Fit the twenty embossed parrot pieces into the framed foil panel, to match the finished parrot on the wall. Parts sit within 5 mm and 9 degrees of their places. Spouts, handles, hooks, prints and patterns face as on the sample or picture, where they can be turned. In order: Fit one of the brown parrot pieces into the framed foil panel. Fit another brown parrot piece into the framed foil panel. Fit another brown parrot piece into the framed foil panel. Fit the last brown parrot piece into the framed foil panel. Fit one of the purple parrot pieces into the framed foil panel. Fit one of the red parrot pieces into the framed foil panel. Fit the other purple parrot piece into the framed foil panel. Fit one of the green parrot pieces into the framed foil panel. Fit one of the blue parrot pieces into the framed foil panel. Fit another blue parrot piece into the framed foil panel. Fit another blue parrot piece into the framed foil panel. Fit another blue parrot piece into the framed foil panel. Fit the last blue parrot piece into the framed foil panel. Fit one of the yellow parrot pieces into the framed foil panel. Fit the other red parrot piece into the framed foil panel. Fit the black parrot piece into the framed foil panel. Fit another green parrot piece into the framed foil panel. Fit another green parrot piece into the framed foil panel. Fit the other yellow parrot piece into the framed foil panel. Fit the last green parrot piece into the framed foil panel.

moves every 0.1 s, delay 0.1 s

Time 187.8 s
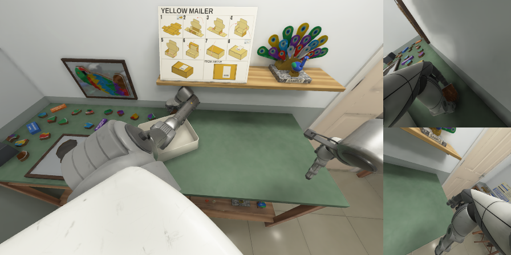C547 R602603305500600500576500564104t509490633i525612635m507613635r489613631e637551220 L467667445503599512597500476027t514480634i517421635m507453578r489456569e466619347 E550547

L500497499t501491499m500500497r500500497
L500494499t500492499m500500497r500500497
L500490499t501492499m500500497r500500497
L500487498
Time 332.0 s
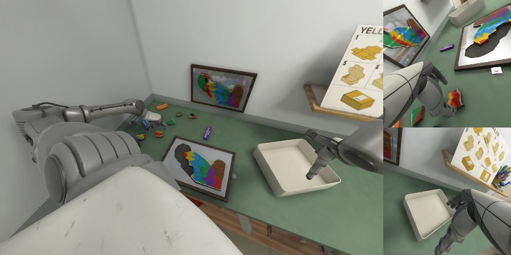C547 R602603306500600500577500564104t509490633i525612635m507613635r489613631e636551221 L447665397500600500404500473040t512488634i516411635m507453581r489457572e384576324 E550547

hold
hold
hold
L499504499
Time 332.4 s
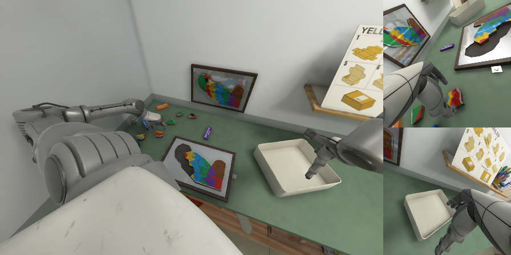C547 R602603306500600500576500564104t509490633i525612635m507613635r489613631e637551220 L447666397500600500404500473040t512488634i516411635m507453581r489457572e385576323 E550547

L497510500501499500500
L497516500
L498518500i500502500
L500515499t500497500i500505500
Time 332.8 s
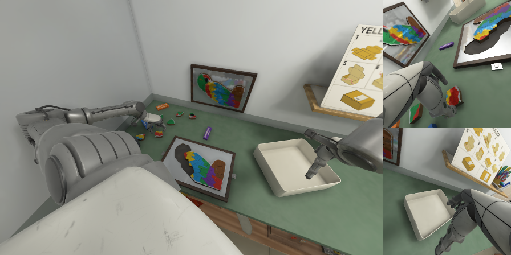C547 R602603306500600500576500564104t509490633i525612635m507613635r489613631e637551220 L446671397500600500404500472040t512488634i516411635m507453581r489457572e386581323 E550547

L500510498t501494500i500509500
R500499498 L500504498t501491500i500510500
Lt501492500i500505500
Lt501492500i500505500
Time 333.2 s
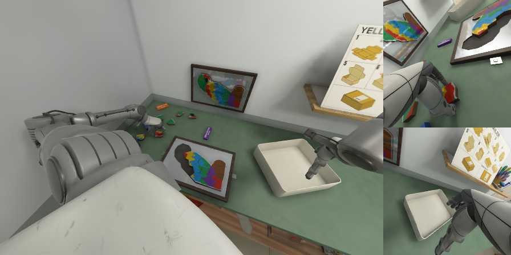C547 R602603306500600500576500564104t509490633i525612635m507613635r489613631e637551220 L446675397500600500404500472029t513482634i516420636m507453580r489457572e387584323 E550547

Lt499502500m500500499r500500499
Lt499499499i501509498m500500497r500500497
Lt499498499m500500496
Lt501491499i501509499r500500497
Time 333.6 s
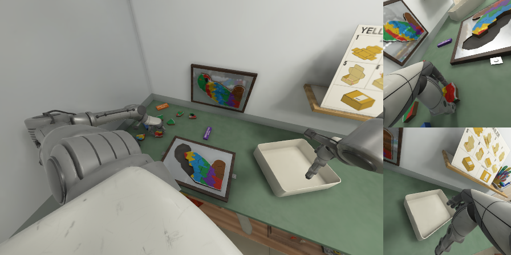C547 R602603306500600500576500564104t509490633i525612635m507613635r489613631e637551220 L446675397500600500404500472029t513483634i516422635m507453579r489457571e387583323 E550547

Lt501490499i501506500m500500497r500500497
Lt501490499i500506500m500500497r500500497
L499498499t500492499i500507499m500500497r500500497
Lt500492499i500508498m500500497r500499497
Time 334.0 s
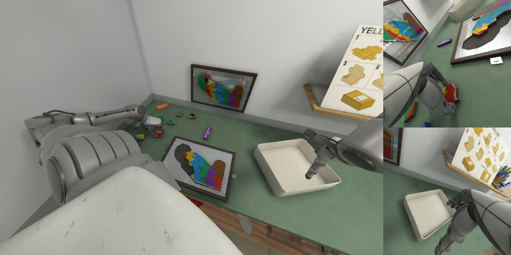C547 R602603306500600500576500564104t509490633i525612635m507613635r489613631e637551220 L446675397500600500404500472028t513482634i516422636m507453574r489456566e387583323 E550547

hold
Lt500493499m500500497r500499498
hold
L500495498t500493499m500499498r500499498
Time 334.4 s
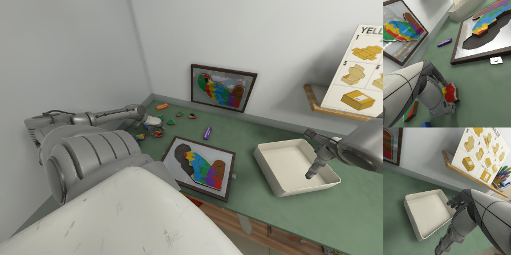C547 R602603306500600500576500564104t509490633i525612635m507613635r489613631e637551220 L446675397500600500404500472028t513482634i516423635m507453572r489455563e387583323 E550547

L500488498
L502481496500501501500
L505478492499504501500
L511478484499509500500
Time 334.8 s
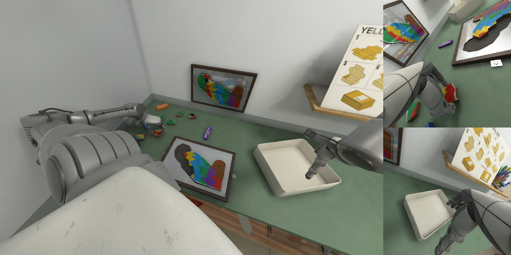C547 R602603306500600500576500564104t509490633i525612635m507613635r489613631e637551220 L446669396499600500404499473029t513483634i516423635m507452570r489454562e385578323 E550547

L519481475500515499500e498488503
L528486465500522500500
L536490455500529500500t500492499
L542494447499534500500
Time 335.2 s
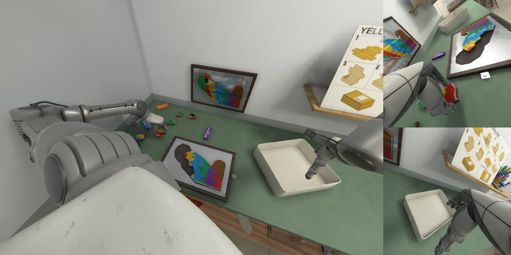C547 R602603306500600500576500564104t509490633i525612635m507613635r489613631e637551220 L456663385499600501400499498029t513483634i516423635m507452570r489454562e385574324 E550547

L545497442499536500500
L546500441499537499500e517506522
L546502441499537499500
L542504446499534500500t500492499
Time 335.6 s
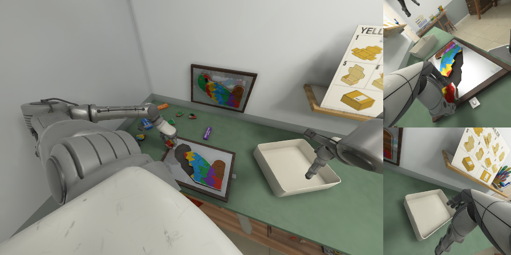C547 R602603306500600500576500564104t509490633i525612635m507613635r489613631e637551221 L472662365499600501409499542029t513482634i516423635m507452570r489454562e388575329 E550547

L536505454499529500500t500492499
L528506464499523499500t500492499
L520506474499516499500t500492499
L512505484499510499500t500492499
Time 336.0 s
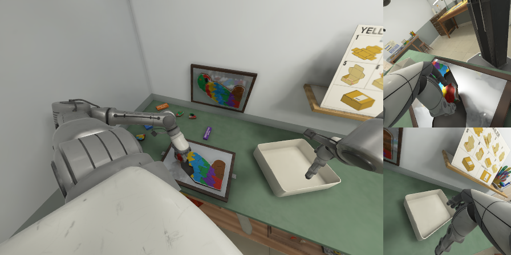C547 R602603306500600500576500564104t509490633i525612635m507613635r489613631e637551221 L487665346499600500435499576029t513482634i516423635m507452570r489454562e398583338 E550547

L505503492t500492499
L501501497500501500500t500492499
L500500498t500492499
Lt500492499
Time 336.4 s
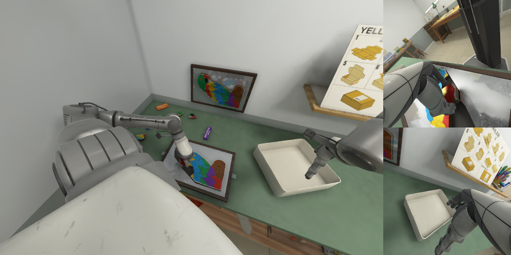C547 R602603306500600500576500564104t509490633i525612635m507613635r489613631e637551221 L490667342499600500442500582029t513482634i516423635m507452570r489454562e401586339 E550547

Lt500492499
Lt500492499
L500501499t500492499
L500505499t499492499
L500507499t499492499
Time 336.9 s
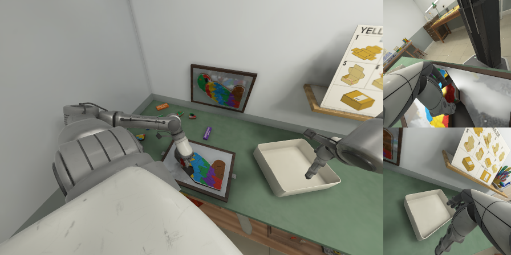C547 R602603306500600500576500564104t509490633i525612635m507613635r489613631e637551221 L490668342500600500442500582029t513482634i516423635m507452570r489454562e401587339 E550547

L500507499t499492499
L501505500t499492499
L502503499t499492499
L502502499t499492499
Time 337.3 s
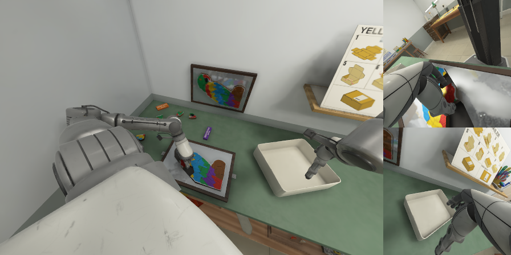C547 R602603306500600500576500564104t509490633i525612635m507613635r489613631e637551221 L490670342500600500442500582029t513482634i516423635m507452570r489454562e402589339 E550547

L502502499t499492499
L501502499t499492499
L499502498t499492499
L499502498t500496500i501504500
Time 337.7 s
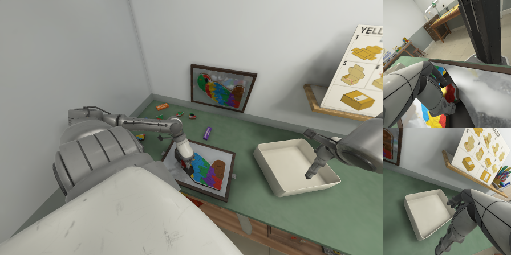C547 R602603306500600500576500564104t509490633i525612635m507613635r489613631e637551221 L491672342500600500442500582029t513482634i516423635m507452570r489454562e402590338 E550547

L499502499t500499500i500501500
Lt500501500i500499500
hold
L500499498t500501500i500499500
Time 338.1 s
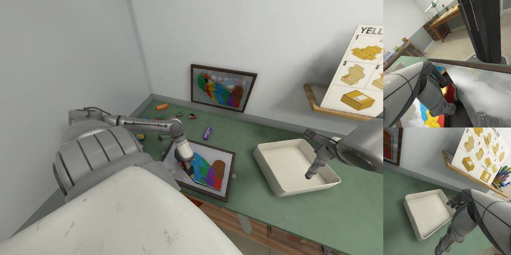C547 R602603306500600500576500564104t509490633i525612635m507613635r489613631e637551221 L491673342500600500442500582031t513484634i516421635m507452570r489454562e403591338 E550547

Lt500501500i500499500
Lt499505500i500495500m500500501
Lt499504500i500493500m500501505r500501505
Lt500502500m500501507r500502507
Lt500499500m500501507r500502507
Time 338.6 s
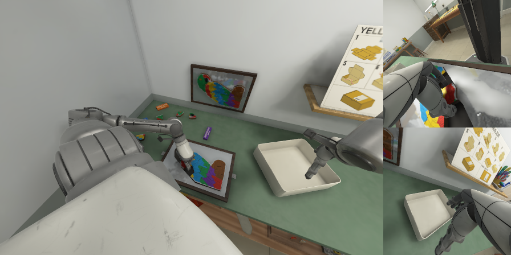C547 R602603306500600500576500564104t509490633i525612635m507613635r489613631e637551221 L491673342500600500442500582038t512488634i516415635m507453574r489456566e403591338 E550547

L500493501500498500500t500497500m500500505r500501505
L501482505500495500500m500500503
L501476513500490500500t500502500i501496500m500500502r500500502
L502478521500484500500
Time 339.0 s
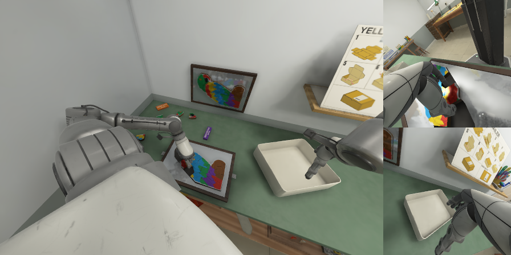C547 R602603306500600500576500564104t509490633i525612635m507613635r489613631e637551221 L491667345500600500436500577036t513486634i516413635m507453579r489457571e401587339 E550547

L503482532500476500500
L504486542500468500500
L505490549501463500500
L505493553501461500500
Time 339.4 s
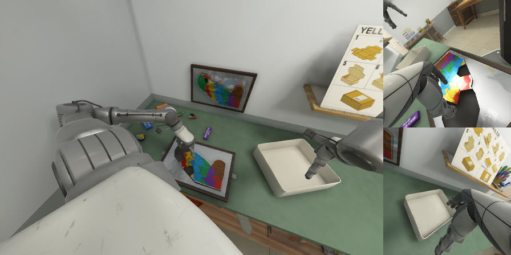C547 R602603306500600500576500564104t509490633i525612635m507613635r489613631e637551221 L493661359499600499413500550040t512488634i517410635m507453580r489457571e399584338 E550547

L506495555501459499500e501516493
L506497555501458499500e505524492
L506499555502458500500e511530493
L506500556502459500500e519538493
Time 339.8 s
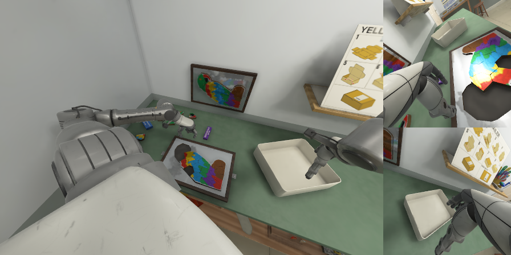C547 R602603306500600500576500564104t509490633i525612635m507613635r489613631e637551221 L495660385500600499401500485040t512488634i517410635m507453580r489457571e400591335 E550547

L506502555502459500500e527545494
L506503555502458500500e536547497
L507504555502458501500e545546500
L507505555502458501500
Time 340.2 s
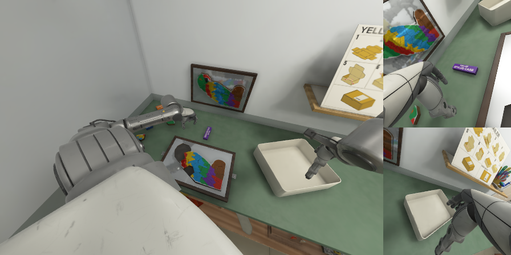C547 R602603306500600500576500564104t509490633i525612635m507613635r489613631e637551220 L497661406500600499422499437040t512488634i517410635m507453580r489457571e408604334 E550547

L507506555502459501500
L507506554502459501500
L507506549502462501500
L506507541502468501500
